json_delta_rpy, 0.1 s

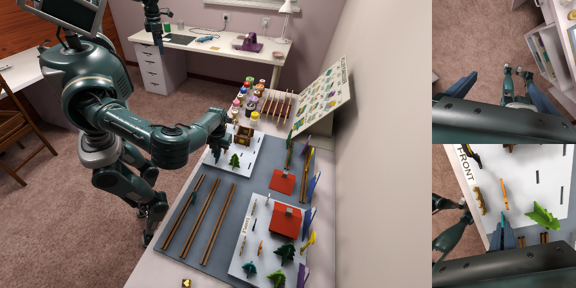R 410 -304 935, 1 0 -100, 71 -71 1, 3. L 338 244 1201, 0 0 -100, 0 -100 0, 110. Base. Camera 161 -849 1601, 29 64 -71, 91 -40 0

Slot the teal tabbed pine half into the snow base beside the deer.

{"right": {"position": {"x": 0.2, "y": 0.2, "z": -3.9}, "grip": 0.00}}
